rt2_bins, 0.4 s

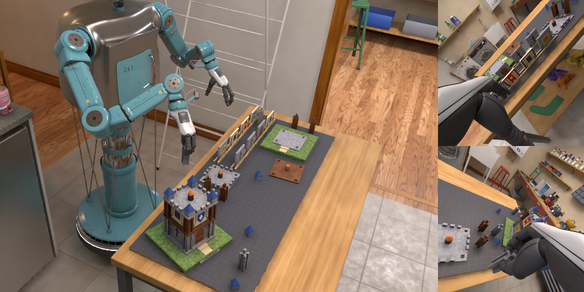R 536 -186 172, 0 0 -100, 84 -55 0, 16, tips 15 32 124, 24 63 125, 6 62 125. L 353 284 107, -4 0 -100, -100 0 4, 96, tips 15 12 123, 21 -106 124, 4 -106 125. Base. Camera 1274 -1190 1059, -42 70 -57, 83 56 7

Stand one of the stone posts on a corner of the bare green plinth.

0 128 128 128 128 128 128 253 128 128 128 128 128 128 128 128 128 128 128 128 128 128 128 0 128 128 128 128 128 128 128 128 128 139 128 138
